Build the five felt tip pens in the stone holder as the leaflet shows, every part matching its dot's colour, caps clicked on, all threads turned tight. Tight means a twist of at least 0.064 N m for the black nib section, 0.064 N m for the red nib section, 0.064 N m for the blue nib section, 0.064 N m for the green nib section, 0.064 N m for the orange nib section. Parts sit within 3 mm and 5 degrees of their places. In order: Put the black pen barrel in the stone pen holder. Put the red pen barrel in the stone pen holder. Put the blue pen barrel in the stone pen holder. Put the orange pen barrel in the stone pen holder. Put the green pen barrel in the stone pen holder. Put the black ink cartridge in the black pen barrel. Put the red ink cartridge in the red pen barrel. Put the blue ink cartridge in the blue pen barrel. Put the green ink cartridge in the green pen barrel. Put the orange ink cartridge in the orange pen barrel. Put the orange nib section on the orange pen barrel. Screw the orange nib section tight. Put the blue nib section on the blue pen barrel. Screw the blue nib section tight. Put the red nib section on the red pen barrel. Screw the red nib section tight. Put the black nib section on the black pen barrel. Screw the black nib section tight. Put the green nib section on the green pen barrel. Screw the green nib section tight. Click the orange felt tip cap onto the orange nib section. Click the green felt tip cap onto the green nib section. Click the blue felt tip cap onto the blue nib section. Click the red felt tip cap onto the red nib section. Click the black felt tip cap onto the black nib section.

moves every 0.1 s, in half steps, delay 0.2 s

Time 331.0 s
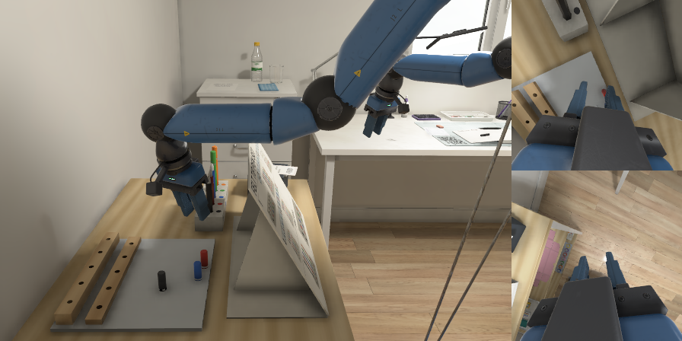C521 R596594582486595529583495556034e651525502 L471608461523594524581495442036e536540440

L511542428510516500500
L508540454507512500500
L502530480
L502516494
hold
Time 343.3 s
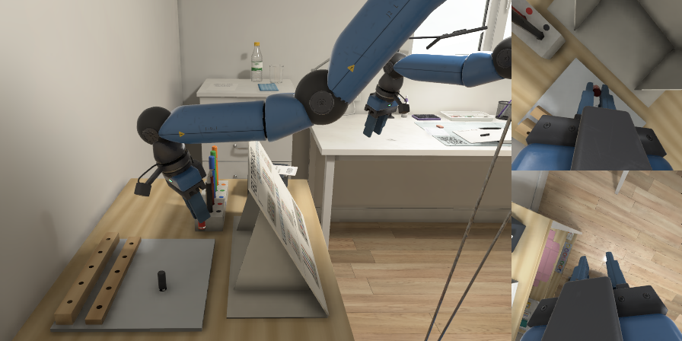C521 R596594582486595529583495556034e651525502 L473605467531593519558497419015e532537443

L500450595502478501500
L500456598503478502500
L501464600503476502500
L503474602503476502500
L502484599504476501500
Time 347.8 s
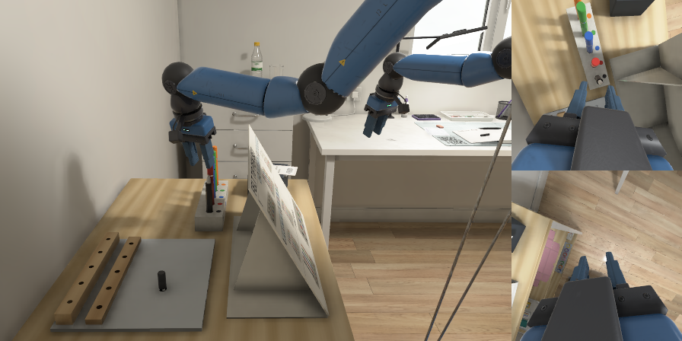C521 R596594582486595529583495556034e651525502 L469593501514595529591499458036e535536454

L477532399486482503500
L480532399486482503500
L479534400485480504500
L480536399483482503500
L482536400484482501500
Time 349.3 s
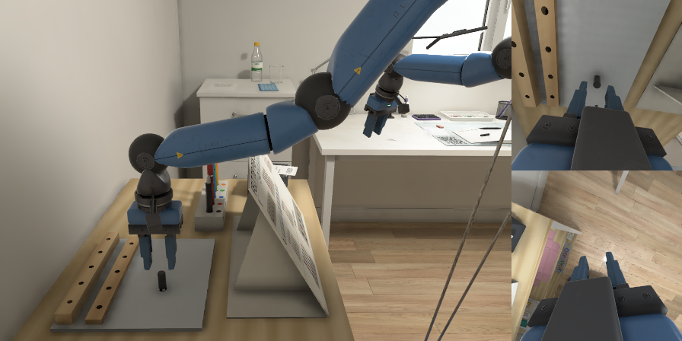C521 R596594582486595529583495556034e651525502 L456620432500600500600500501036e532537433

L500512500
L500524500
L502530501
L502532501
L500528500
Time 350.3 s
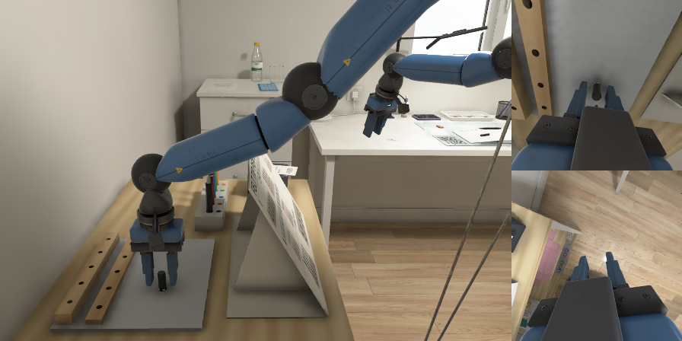C521 R596594582486595529583495556034e651525502 L456630433500600500600500501036e526533433

hold
hold
hold
hold
hold
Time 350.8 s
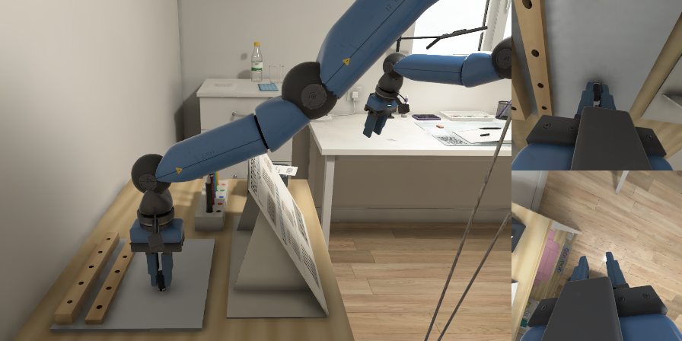C521 R596594582486595529583495556034e651525502 L456630433500600500600500501015e526533433

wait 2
L500480500
L502458504
L506444523
L506436548498500499500
L509440572
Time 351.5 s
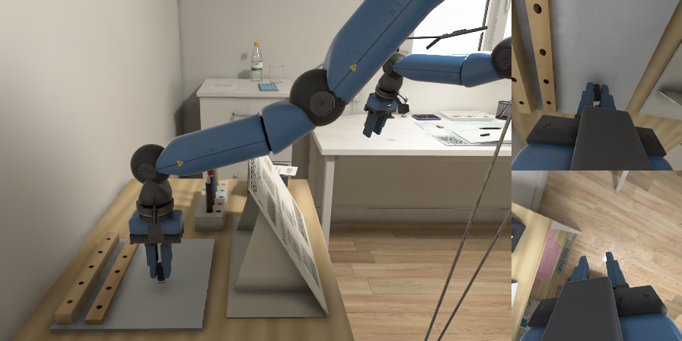C521 R596594582486595529583495556034e651525502 L456622435500600500600500501015e532537434

L511448590
L516456599499502497500
L521458600501502498500
L525458598503502499500
L528460597
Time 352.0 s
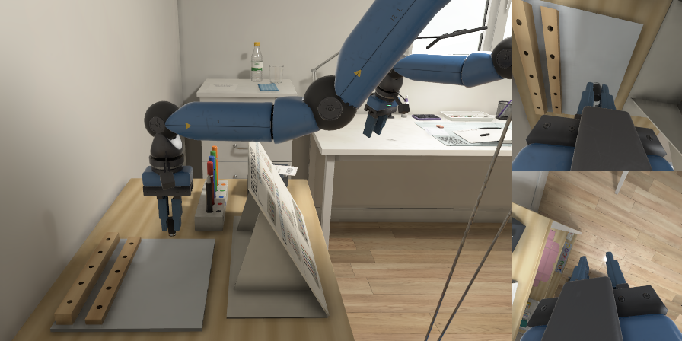C521 R596594582486595529583495556034e651525502 L459609456500600499600500501015e536540441

L529460598503502499500
L526462599
L526464599503500499500
L526464596
L525466590
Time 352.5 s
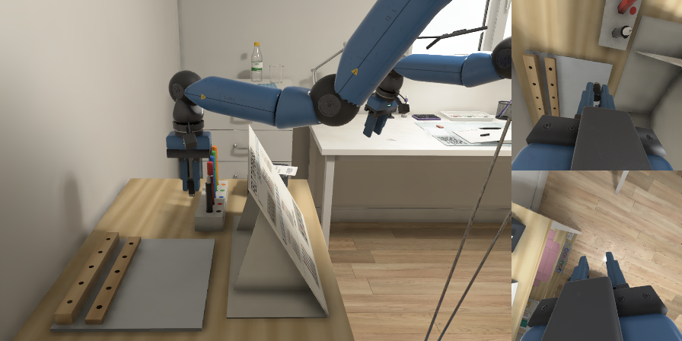C521 R596594582486595529583495556034e651525502 L467597486500600501600500499015e540540453

L523472582500500500500
L518490559
L512506532498500499500
L505506513
hold
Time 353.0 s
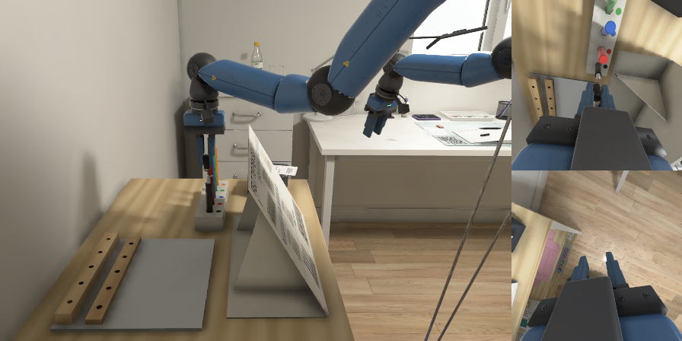C521 R596594582486595529583495556034e651525502 L473592504500600500600500500015e540538461

L500500500
hold
L500502500
L501510498
L501518498
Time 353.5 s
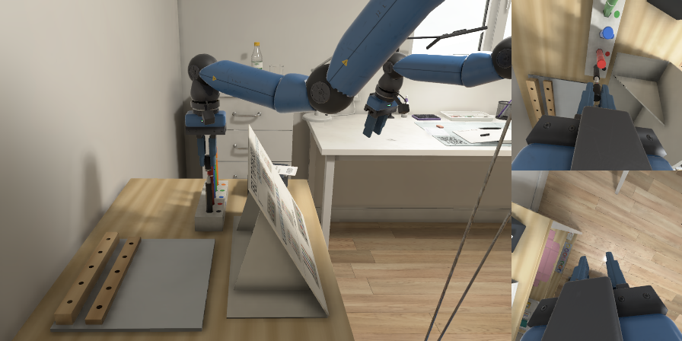C521 R596594582486595529583495556034e651525502 L473593505500600500600500500015e540537462

L501520498
L500520500
L500522500
L500522500
L501518498
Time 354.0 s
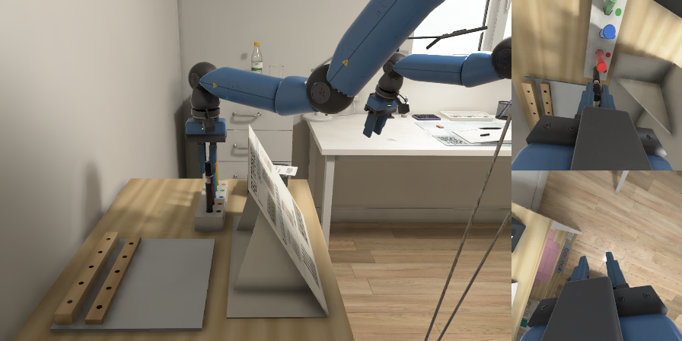C521 R596594582486595529583495556034e651525502 L473598505501600500600499500015e540537462

L501514498
L500512500
L501516498
L501516498500500500500
hold
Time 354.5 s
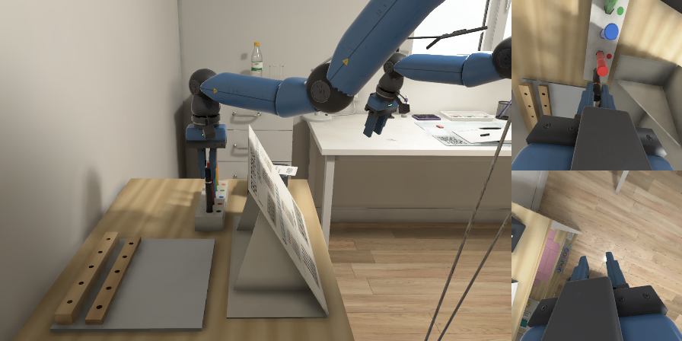C521 R596594582486595529583495556034e651525502 L473601505500600500600500500015e540537462

L501508498
L501502498498500499512
L500500500
hold
hold
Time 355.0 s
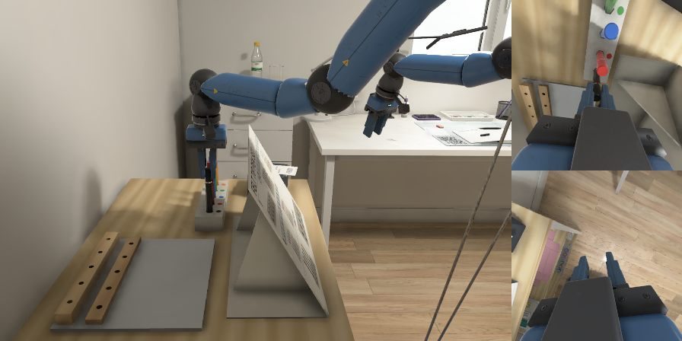C521 R596594582486595529583495556034e651525502 L473601505500600500600500500015e540537462

hold
hold
hold
L500482500
L500464500
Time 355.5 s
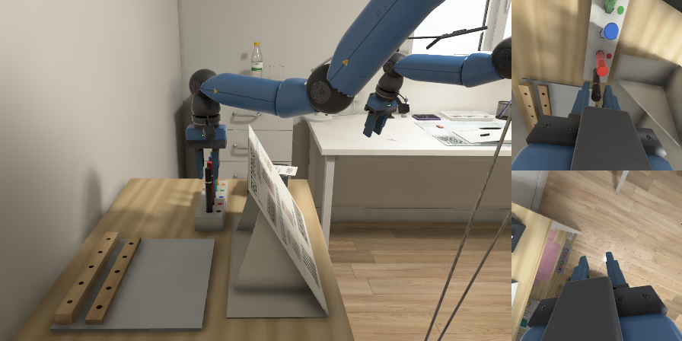C521 R596594582486595529583495556034e651525502 L473601505500600500600500500027e540537462

L502456501502500501500
L503450502503500502539
L508436513504500508500
L513424526509500516500
L516422533512500518500
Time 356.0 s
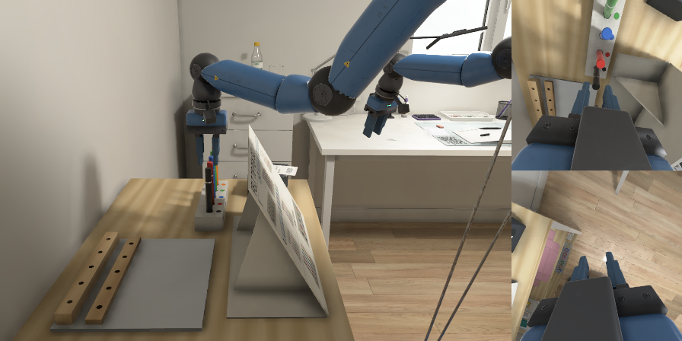C521 R596594582486595529583495556034e651525502 L474588507497600502600503500027e542538461

L519424533512500518500
L513440526508500513500
L509460516506500509500
L502480508
hold
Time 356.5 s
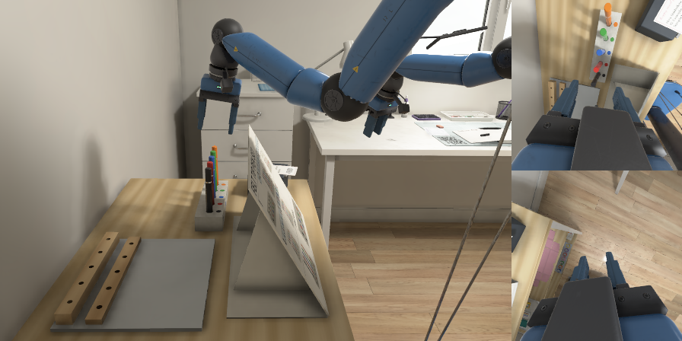C521 R596594582486595529583495556034e651525502 L478571514483598511599517500066e547541461

L500500500
hold
hold
hold
hold
hold
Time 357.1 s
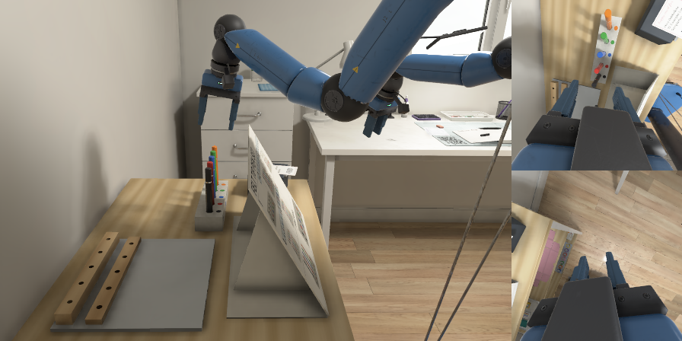C521 R596594582486595529583495556034e651525502 L478570514482598512598518501066e547541461

hold
hold
hold
hold
hold
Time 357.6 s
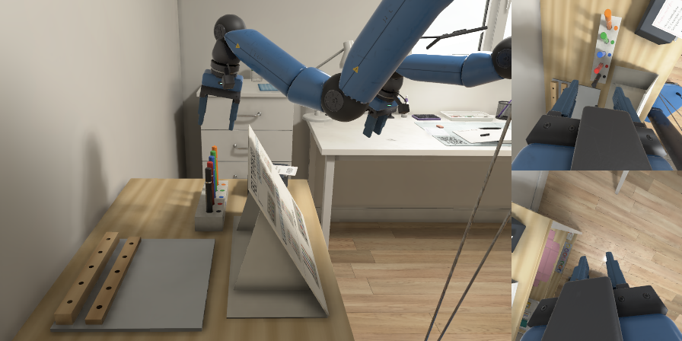C521 R596594582486595529583495556034e651525502 L478570514482598512598518501066e547541461

hold
hold
hold
hold
hold
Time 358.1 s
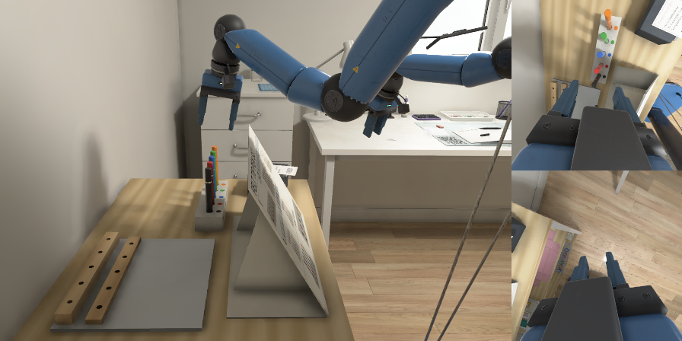C521 R596594582486595529583495556034e651525502 L478570514482598512598518501066e547541461

done
